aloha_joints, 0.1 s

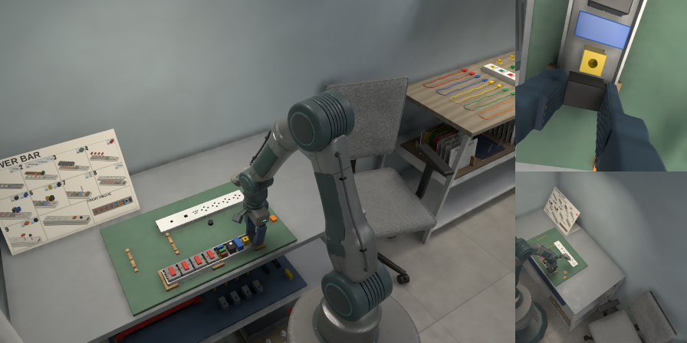R joints -1 21 130 -1 23 98, 453 3 848, 10 -1 -99, 99 -10 10, 33. Torso joints 112. Base. Camera -285 532 1862, 62 -46 -64, -59 -81 1
[-0.014, 0.359, 2.277, -0.026, 0.404, 1.708, 0.36, 0.112, 0.000, 0.000, 0.000]

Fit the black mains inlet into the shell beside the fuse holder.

[-0.014, 0.364, 2.273, -0.026, 0.403, 1.708, 0.47, 0.112, 0.000, 0.000, 0.000]
